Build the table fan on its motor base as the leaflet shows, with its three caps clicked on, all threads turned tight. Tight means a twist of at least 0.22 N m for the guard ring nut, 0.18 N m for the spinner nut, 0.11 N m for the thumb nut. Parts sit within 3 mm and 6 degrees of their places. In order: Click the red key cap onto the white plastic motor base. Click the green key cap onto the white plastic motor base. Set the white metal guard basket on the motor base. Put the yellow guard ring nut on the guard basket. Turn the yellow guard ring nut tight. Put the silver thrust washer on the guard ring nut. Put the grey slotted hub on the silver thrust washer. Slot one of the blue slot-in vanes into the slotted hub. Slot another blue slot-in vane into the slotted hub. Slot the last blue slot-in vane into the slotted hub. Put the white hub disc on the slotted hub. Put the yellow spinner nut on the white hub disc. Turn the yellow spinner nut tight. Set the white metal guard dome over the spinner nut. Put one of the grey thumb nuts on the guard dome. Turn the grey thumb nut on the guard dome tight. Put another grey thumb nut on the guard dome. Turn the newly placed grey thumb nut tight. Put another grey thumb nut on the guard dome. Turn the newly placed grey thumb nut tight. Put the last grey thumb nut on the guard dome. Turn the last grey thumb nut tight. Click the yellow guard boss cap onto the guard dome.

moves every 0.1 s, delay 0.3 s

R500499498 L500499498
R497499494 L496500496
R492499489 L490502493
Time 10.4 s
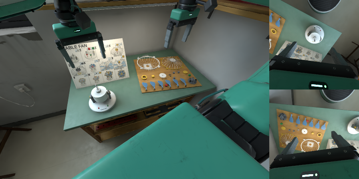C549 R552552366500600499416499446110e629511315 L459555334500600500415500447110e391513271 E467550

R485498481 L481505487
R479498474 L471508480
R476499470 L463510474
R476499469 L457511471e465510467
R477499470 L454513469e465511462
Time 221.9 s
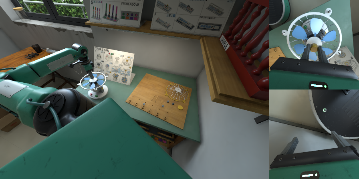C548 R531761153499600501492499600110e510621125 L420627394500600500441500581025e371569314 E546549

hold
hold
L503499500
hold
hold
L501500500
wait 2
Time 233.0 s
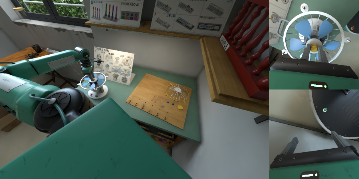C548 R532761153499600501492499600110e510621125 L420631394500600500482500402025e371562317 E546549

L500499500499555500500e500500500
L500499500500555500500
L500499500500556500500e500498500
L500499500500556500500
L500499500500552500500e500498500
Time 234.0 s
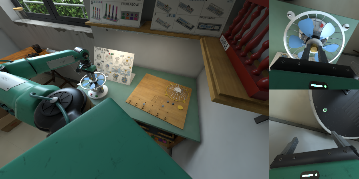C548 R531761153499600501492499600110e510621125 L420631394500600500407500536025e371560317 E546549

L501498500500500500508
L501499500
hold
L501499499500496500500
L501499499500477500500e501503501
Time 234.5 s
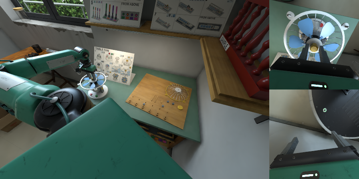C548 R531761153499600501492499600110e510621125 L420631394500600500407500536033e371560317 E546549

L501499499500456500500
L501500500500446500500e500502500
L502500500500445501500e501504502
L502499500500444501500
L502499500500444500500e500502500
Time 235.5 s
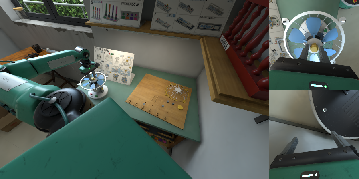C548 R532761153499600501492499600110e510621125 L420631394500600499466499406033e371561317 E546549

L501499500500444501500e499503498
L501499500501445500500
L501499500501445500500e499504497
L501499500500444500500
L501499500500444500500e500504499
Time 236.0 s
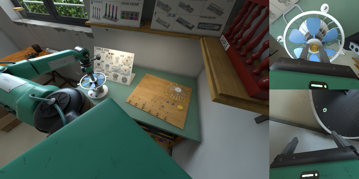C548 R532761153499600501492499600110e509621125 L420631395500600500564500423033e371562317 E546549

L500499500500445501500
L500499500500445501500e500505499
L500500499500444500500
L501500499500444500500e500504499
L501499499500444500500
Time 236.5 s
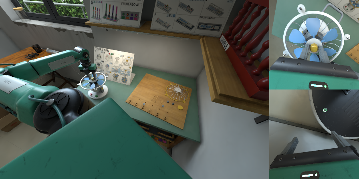C548 R531761153499600501492499600110e510621125 L420631395500600500599500517033e371565316 E546549

L501498499500445500500e500504499
L500499499500445500500
L500499499500444501500e500504499
L501499499500444501500
L501499499500447500500e501506500
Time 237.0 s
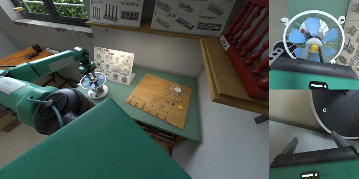C548 R532761153499600501492499600110e510621125 L420631395500600501535499594033e371566315 E546549

L501500499500464500500
L501500500500482500467
L501499500500493500500
hold
hold
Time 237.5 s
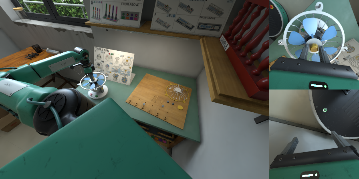C548 R532761153499600501492499600110e510621125 L420631394500600500461499592025e371568315 E546549

L501499500500504500500
L501499500500524500500e500498501
L501499500500545500500e500497501
L501499500500554500500e500497501
L501499500500556500500e500496501
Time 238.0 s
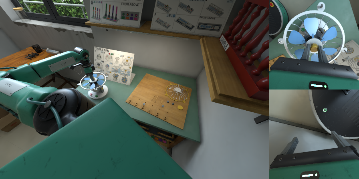C548 R531761153499600501492499600110e510621125 L420631394500600500473499596025e371567315 E546549

L501499500500556500500e500497501
L501498500500556500500
L501498500500557500500e500496501
L502498500500557500500e500500500
L502498500500556500500
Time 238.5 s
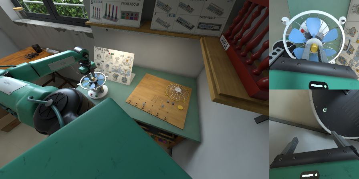C548 R532761153499600501492499600110e510621125 L420631395500600500569500572025e371565316 E546549

L502498500500556500500e500497501
L502498500500557499500
L502498500500556499500e500497501
L502498500500556500500e501499502
L501498499500556500500
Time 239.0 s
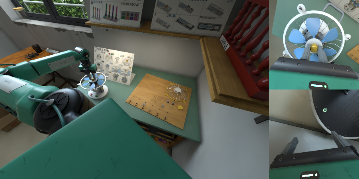C548 R532761153499600501492499600110e510621125 L420631395500600500597500475025e371564316 E546549

L501498499500557500500e501497502
L501498499499557500500
L501498499499556500500e500498501
L501498499499556500500
L501498499499556500500e500501500
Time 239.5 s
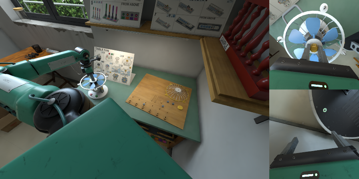C548 R532761153499600501492499600110e510621125 L420631394500600500526500403025e371562317 E546549

L501498499499557500500
L501498499499557500500e501498502
L501498499500556500500
L500498499500556500500e500499500
L500498500500557500500
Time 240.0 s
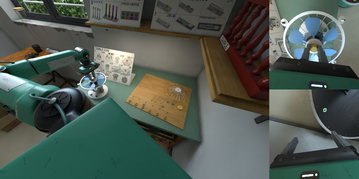C548 R532762153499600501492499600110e510621125 L420632394500600500428500430025e371562317 E546549

L500498500500557500500e500499500
L500498500500552500500
L501498500500532500500
L501498500500512500500
hold
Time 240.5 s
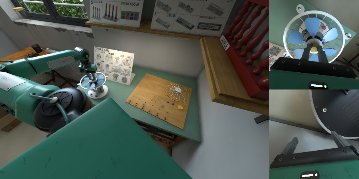C548 R532761153499600501492499600110e510621125 L420631394500600500403500526025e371560316 E546549

hold
L501498500500499500510
L501498500500499500508
hold
hold
hold
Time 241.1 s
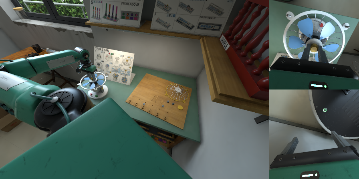C548 R532761153499600501492499600110e510621125 L420631394500600500406499535025e371559317 E546549

hold
hold
hold
L501500499499497500500
L501499499500477500500e501504501
L501499499500456500500
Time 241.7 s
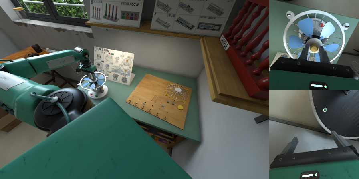C548 R531761153499600501492499600110e510621125 L420631394500600500406499535033e371559317 E546549

L501499499500446500500e500505499
L502499500500445500500
L502499500500444500500e500502500
L502499500500444500500e500502500
L501499500500444500500e500503500
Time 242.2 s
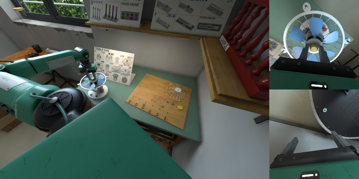C548 R531762153499600501492499600110e510621125 L420632394500600500404500472033e371561317 E546549

L501499500500444500500e500502500
L501499500500444500500e501503501
L501499500500445500500e501503501
L501500500500445501500e500502500
L501499500500445501500
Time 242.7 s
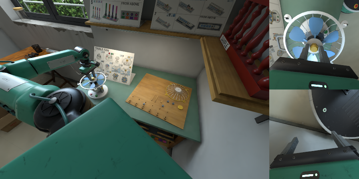C548 R532761153499600501492499600110e510621125 L420631394500600500476500403033e371562317 E546549

L501498500500444500500e500505499
L501499500501444500500
L500500500501444500500e500503499
L500499500500445500500e501503501
L500499500500445500500e500504499
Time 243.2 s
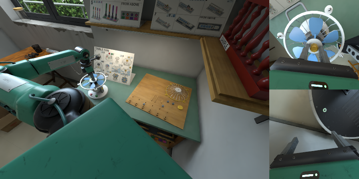C548 R531761153499600501492499600110e510621125 L420631395500600500572499431033e371563316 E546549

L501499499500444501500
L501499499500444501500e500502500
L501499499500445500500e500505499
L500500499500445500500e500507498
L500499500500445500500
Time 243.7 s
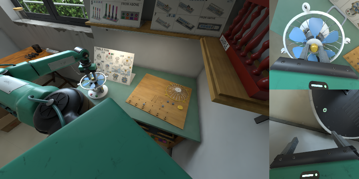C548 R532761153499600501492499600110e510621125 L420631395500600500596500528033e371565316 E546549

L500499499500445500500e500503499
L501499499500444500500
L501499499500444500500e500504499
L501499499500448501500e501504501
L501500499500463501500
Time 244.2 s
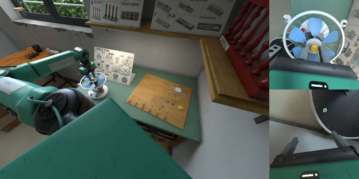C548 R531761153499600501492499600110e510621125 L420631394500600500525500597033e371567315 E546549

L501499499500481500467
L501499499500493500500
hold
hold
L501499500500504500500
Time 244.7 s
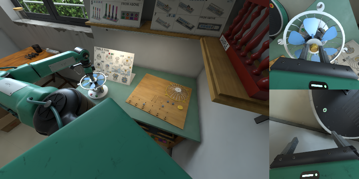C548 R531761153499600501492499600110e510621125 L420631394500600500459500591025e371568315 E546549

L501499500500524500500e500501500
L501499500500545500500
L501499500500555500500e500499500
L501499500500556500500
L501499500500556500500e500496501
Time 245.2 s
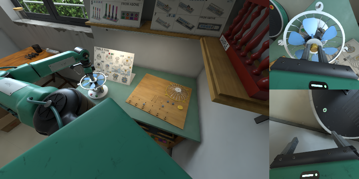C548 R532761153499600501492499600110e510621125 L420631394499600500482500598025e371567315 E546549

L501499500500556500500e500496501
L501499500499556500500e500498501
L502499500499556500500
L502499500500556500500e500497501
L502499500500557500500
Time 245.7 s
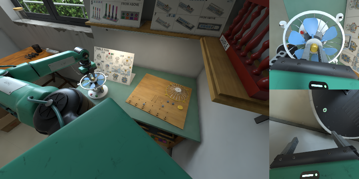C548 R531761153499600501492499600110e510621125 L420631395500600501576500565025e371566316 E546549

L502499500500557500500e500497501
L502499500500557500500e500500500
L501499499500557500500
L501499499500556500500e499497499
L501499499500556500500
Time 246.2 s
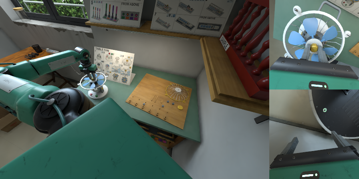C548 R532761153499600501492499600110e510621125 L420632395500600500594500465025e371564317 E546549

L501499499500557500500e500499500
L501499499500556500500
L501499499499556500500e500497501
L501499499499556500500
L501498499499557500500e500500500
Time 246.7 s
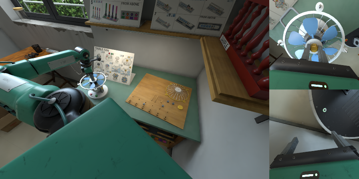C548 R532761153499600501492499600110e510621125 L420632394500600500516500401025e371562317 E546549

L501498499499557500500
L500498499499556500500e500499500
L500498500500556500500
L500498500500557500500e500499500
L500498500500557500500
